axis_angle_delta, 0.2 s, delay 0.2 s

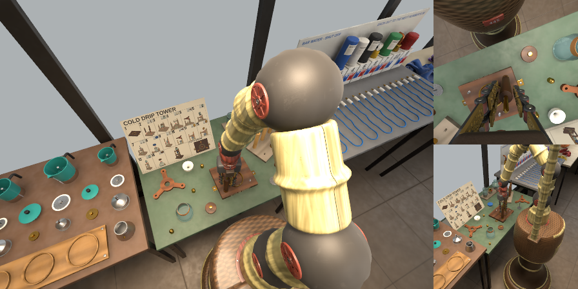R 376 -28 134, 0 1 -100, 30 95 0, 32. Base. Head -23 55. Camera 42 163 961, 53 -22 -82, -39 -92 0

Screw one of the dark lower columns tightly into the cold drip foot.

position: -0.1 0.0 0.0; rotation: 0.00 0.01 -1.00 14.1; gripper: 1.6
base: 0.0 0.0 0.0
